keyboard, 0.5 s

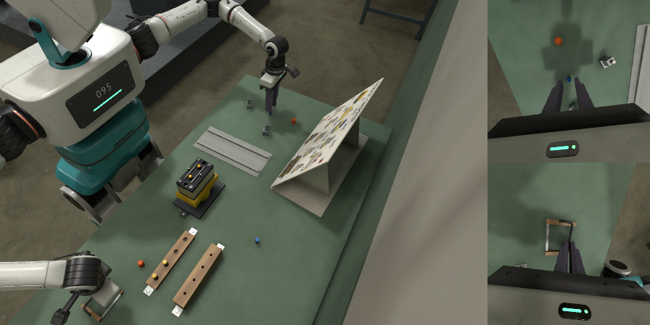R -382 859 224, -27 95 14, -81 -30 50, 4. L 114 831 916, 0 100 0, -51 0 -86, 29. Base. Camera 882, 0 80 60, 100 -1 0

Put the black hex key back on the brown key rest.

R> x4 L> f17 s1
